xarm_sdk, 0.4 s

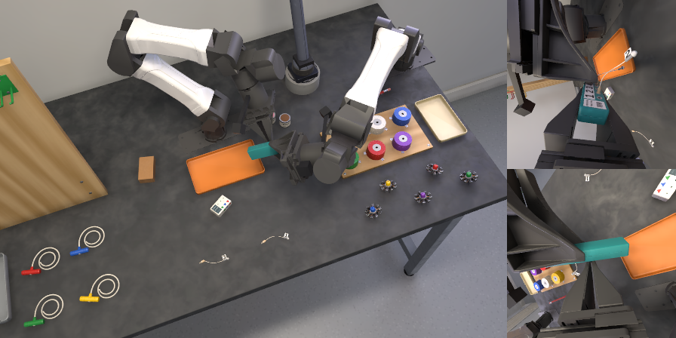R 231 -201 928, 43 20 -88, -34 -87 -36, 4. L 259 -197 937, -51 -74 -43, 45 20 -87, 29. Camera 802 -421 1863, -48 14 -87, 38 92 -6
right.set_servo_cartesian([230.6, -201.0, 928.5, -157.7, -18.0, -28.4])
right.set_gripper_position(48)
left.set_servo_cartesian([259.1, -197.3, 936.8, -116.5, 13.3, 139.1])
left.set_gripper_position(330)

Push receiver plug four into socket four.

right.set_servo_cartesian([232.5, -202.6, 929.4, -157.9, -18.6, -27.8])
right.set_gripper_position(0)
left.set_servo_cartesian([260.9, -198.6, 937.9, -116.4, 14.2, 139.1])
left.set_gripper_position(217)
